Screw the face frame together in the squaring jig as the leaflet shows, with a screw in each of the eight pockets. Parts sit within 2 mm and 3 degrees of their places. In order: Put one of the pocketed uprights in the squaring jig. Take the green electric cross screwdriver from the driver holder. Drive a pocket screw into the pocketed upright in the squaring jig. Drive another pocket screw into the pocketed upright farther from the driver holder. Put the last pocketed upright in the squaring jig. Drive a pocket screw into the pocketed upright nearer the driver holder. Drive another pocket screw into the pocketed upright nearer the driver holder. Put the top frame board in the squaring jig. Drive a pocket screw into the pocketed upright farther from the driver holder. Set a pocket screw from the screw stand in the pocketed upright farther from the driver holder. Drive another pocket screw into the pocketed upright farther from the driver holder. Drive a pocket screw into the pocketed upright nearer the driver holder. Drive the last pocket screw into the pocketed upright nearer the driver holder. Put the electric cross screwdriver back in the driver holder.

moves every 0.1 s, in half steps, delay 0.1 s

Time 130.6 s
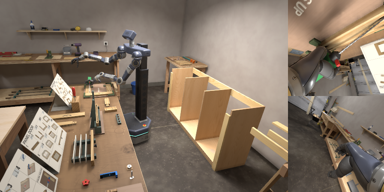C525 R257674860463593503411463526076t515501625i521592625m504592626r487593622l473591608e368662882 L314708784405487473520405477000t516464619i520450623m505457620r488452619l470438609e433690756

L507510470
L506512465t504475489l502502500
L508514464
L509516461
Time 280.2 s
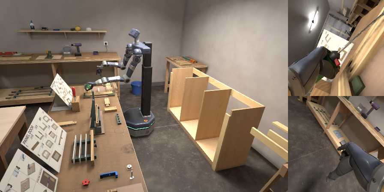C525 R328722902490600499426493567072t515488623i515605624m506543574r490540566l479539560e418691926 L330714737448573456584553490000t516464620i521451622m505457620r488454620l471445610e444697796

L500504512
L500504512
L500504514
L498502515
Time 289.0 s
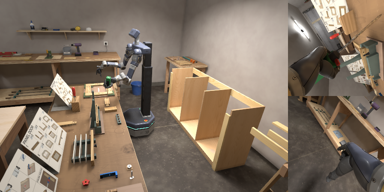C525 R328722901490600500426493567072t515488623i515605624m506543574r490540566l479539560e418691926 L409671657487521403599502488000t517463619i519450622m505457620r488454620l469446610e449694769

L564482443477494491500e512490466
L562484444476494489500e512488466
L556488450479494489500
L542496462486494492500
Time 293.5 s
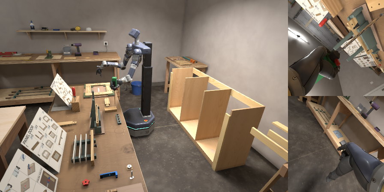C525 R328722901490600500426493567072t515488623i515605624m506543574r490540566l479539560e418691926 L428664636495500400599488496000t516463619i520449623m505457620r488454620l469446610e453689755

hold
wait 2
L500496504
hold
hold
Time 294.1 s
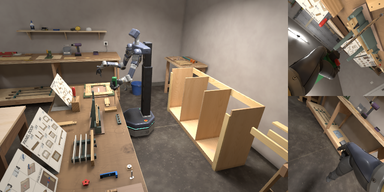C525 R328722901490600500426493567072t515488623i515605624m506543574r490540566l479539560e418691926 L428664636495500400599488496000t516463619i520449623m505457620r488454620l469446610e453689755

Li499518491l503504499
hold
L500498504
L495498510506502501500i498516493l503506498
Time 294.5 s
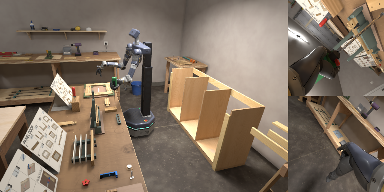C525 R328722901490600500426493567072t515488623i515605624m506543574r490540566l479539560e418691926 L428664636495500400599488496000t516463619i521451622m505457620r488454620l470445610e453689755

L484500520509502504500
L466502536513504506500e482504521
L451506550519506507500l502504499e478508528
L442508558521506511500e480510532
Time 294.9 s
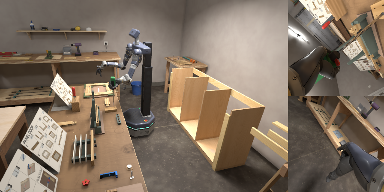C525 R328722901490600500426493567072t515488623i515605624m506543574r490540566l479539560e418691926 L422666642493507401599491492000t516464619i521450623m505457620r488454620l470446610e451689757

L438512560524506511500
L437514561524506511500
L437514561523506509500
L438518563523506509500
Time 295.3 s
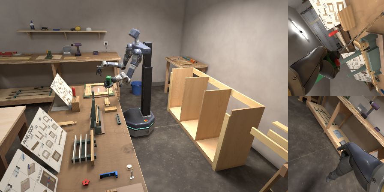C525 R328722901490600500426493567072t515488623i515605624m506543574r490540566l479539560e418691926 L407670655487523403599501487000t516463619i521449623m505457620r488454620l470445610e448692764

L435518562524506511500
L435520562524506511500
L434522565523506509500e485504533
L433524566523506509500e486504535
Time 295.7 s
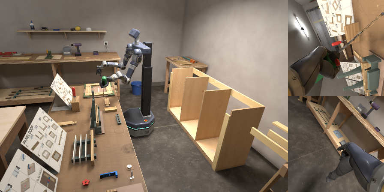C525 R328722901490600500426493567072t515488623i515605624m506543574r490540566l479539560e418691926 L393675668481537409598512484000t516463619i521449623m505457620r488454620l470445610e446694771

L433526566524508511500e490504532
L433528566524508511500
L431528567523506509500
L429528568523506509500t500477491i498518491
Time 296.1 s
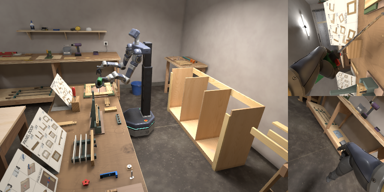C525 R328722901490600500426493567072t515488623i515605624m506543574r490540566l479539560e418691926 L377682683473550418596522482000t516463619i521449623m505457620r488454620l470445610e444695779

L430530570523506509500
L430532570523506509500
L430530570523506509500
L430532570523506509500e488496526
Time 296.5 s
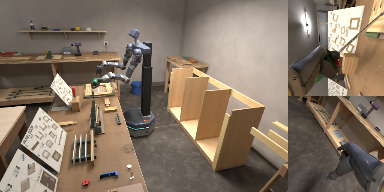C525 R328722902490600500426493567072t515488623i515605624m506543574r490540566l479539560e418691926 L360690698465561429593532483000t517464620i520450622m505457620r488454620l470445610e443696785

L430532570521506511500e485496526
L433532570521506511500e486496523
L433530570521506511500e487494520
L433530570520506509500e485490517
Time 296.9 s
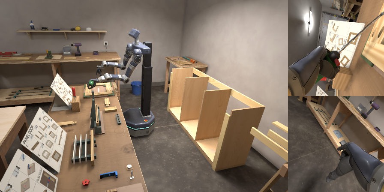C525 R328722902490600499426493567072t515488623i515605624m506543574r490540566l479539560e418691926 L344698714457569441589542485000t517464620i520450622m505457620r488454620l470445610e440695790

L433532570520506509500e484490515
L435532569520506509500e482490513
L439534564517506508500e481488512
L455530549511504507500e487490506
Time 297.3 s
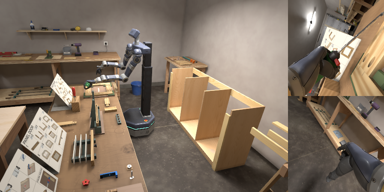C525 R328723902490600499426493567072t515488623i515605624m506543574r490540566l479539560e418691926 L329706729450573453586550488000t517464620i520450622m505457620r488454620l470445610e437693794

L475526532507502503500
L492518517
L500508507
L504502502
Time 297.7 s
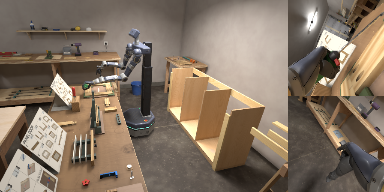C525 R328722902490600499426493567072t515488623i515605624m506543574r490540566l479539560e418691926 L323712736448574457584553489000t517464620i520450622m505457620r488454620l470445610e436692795

hold
hold
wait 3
L503496498
hold
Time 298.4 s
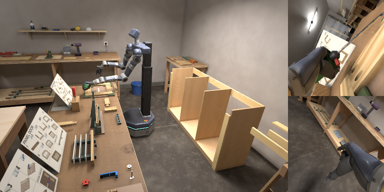C525 R328722902490600499426493567072t515488623i515605624m506543574r490540566l479539560e418691926 L323712736448574457584553489000t517464620i520450622m505457620r488454620l470445610e436692795

hold
hold
L502500499
L502504499500498500500
L502508499
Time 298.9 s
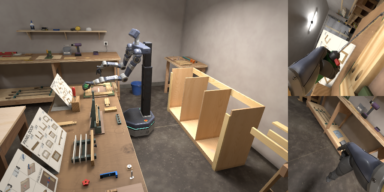C525 R328722902490600499426493567072t515488623i515605624m506543574r490540566l479539560e418691926 L323712735448574457584553489000t517464620i520450622m505457620r488454620l470445610e436692794

L503510501500498500500
L501510502
L500508504
L500506507
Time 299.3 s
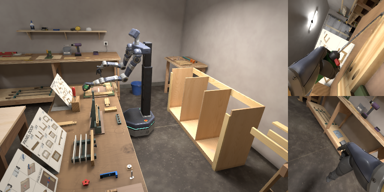C525 R328722902490600499426493567072t515488623i515605624m506543574r490540566l479539560e418691926 L323715736448574456584553490000t517464620i520450622m505457620r488454620l470445610e437693794

L500504512
L498502515
L499502517
L497502518
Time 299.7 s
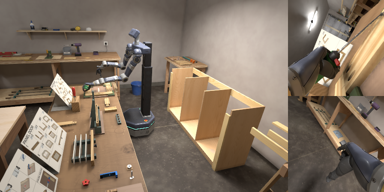C525 R328722902490600499426493567072t515488623i515605624m506543574r490540566l479539560e418691926 L322717738448574456584553490000t517464620i520450622m505457620r488454620l470445610e437693795

L498502515
L498500515
L498500515
L498500515
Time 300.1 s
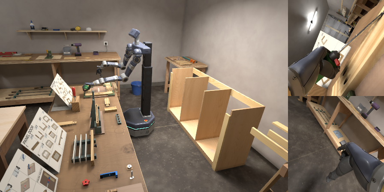C525 R328722902490600499426493567072t515488623i515605624m506543574r490540566l479539560e418691926 L321718741448574457584553490000t517464620i520450622m505457620r488454620l470445610e437693797

L497500514
L496500517
L496502519
L494504525
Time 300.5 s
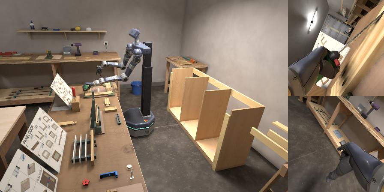C525 R328722901490600500426493567072t515488623i515605624m506543574r490540566l479539560e418691926 L321718743448574457584553490000t516464619i520451622m505457620r488454620l470445610e437693798

L492506529
L491506531t504475489i499515493
L491506534
L490508537
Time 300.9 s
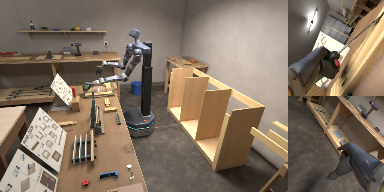C525 R328722901490599500426493567072t515488623i515605624m506543574r490540566l479539560e418691926 L321718743448574457584554490000t516464619i520451622m505457620r488454620l469445610e437693798

hold
L490508537
L490508537
hold
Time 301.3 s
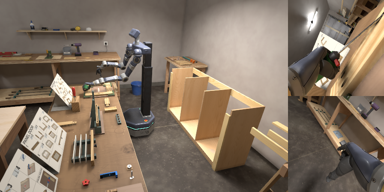C525 R328722901490599500426493567072t515488623i515605624m506543574r490540566l479539560e418691926 L320718744448574457584554490000t516464619i521451622m505457620r488454620l469445610e437693798

L491508539
hold
L490508540
hold
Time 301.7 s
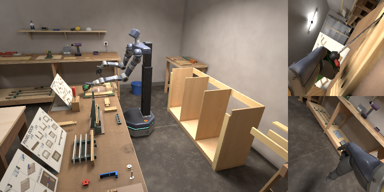C525 R328722901490599500426493567072t515488623i515605624m506543574r490540566l479539560e418691926 L320718744448574457584553490000t516464619i521451622m505457620r488454620l469445610e437693798

hold
hold
L490508540
hold
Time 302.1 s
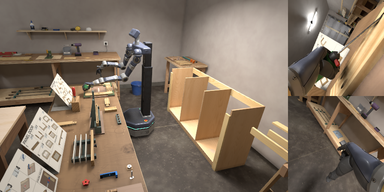C525 R328722901490599500426493567072t515488623i515605624m506543574r490540566l479539560e418691926 L320718744448574457584553490000t516464619i521451622m505457620r488454620l469445610e437693798

hold
L490508540
hold
L490508540
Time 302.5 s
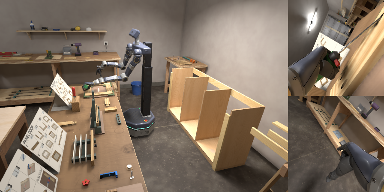C525 R328722901490599500426493567072t515488623i515605624m506543574r490540566l479539560e418691926 L320718745448574457584553490000t516464619i521451622m505457620r488454620l469445610e436692799

hold
L490508540
hold
L490508540
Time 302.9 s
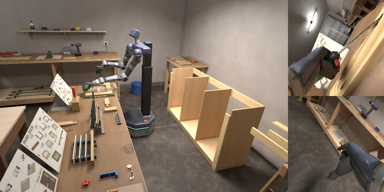C525 R328722901490599500426493567072t515488623i515605624m506543574r490540566l479539560e418691926 L320718745448574457584553489000t516464619i521451622m505457620r488454620l469445610e436692799

hold
L490508540
hold
L490508540
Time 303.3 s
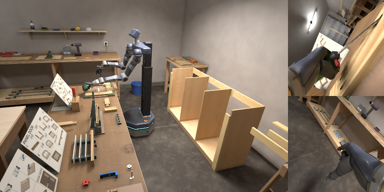C525 R328722901490599500426493567072t515488623i515605624m506543574r490540566l479539560e418691926 L319718745448574457584553489000t516464619i521451622m505457620r488454620l469445610e436692799

hold
L490506540
L490506540
hold
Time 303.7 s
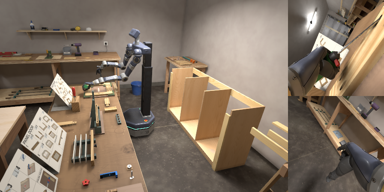C525 R328722901490599500426493567072t515488623i515605624m506543574r490540566l479539560e418691926 L319718746448574458584553489000t516464619i521451622m505457620r488454620l469445610e436692799

L490508540
hold
L490508540
hold
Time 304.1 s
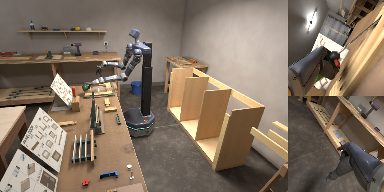C525 R328722901490599500426493567072t515488623i515605624m506543574r490540566l479539560e418691926 L319718746448574457584553489000t516464619i521451622m505457620r488454620l469445610e436692799

L490506540
L488506541
hold
hold
